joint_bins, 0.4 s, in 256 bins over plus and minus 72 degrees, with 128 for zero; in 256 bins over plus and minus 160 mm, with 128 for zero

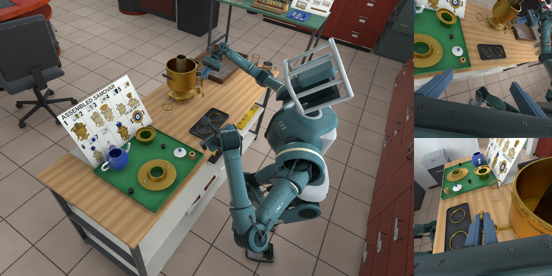R joints 50 58 -18 65 -71 91 -64, 543 -407 214, 37 76 -53, 90 -44 -1, 5. L joints 69 64 -28 124 -67 82 24, 373 171 343, 28 -69 -66, -69 -63 36, 110. Torso joints 303. Base. Camera 306 875 1056, 9 -69 -72, -98 -21 7

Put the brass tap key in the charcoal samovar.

131 124 126 122 125 127 124 0 128 128 128 128 128 128 128 255 128 128 128 128
